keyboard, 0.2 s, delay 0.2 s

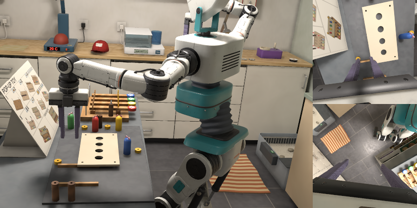R 227 382 2081, 0 100 0, -59 0 -81, 128. L -269 574 1189, 0 100 1, 100 0 9, 38. Base. Camera 693, 2 35 94, 100 -7 0

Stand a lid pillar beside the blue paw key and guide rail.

L> f2 s56 q11
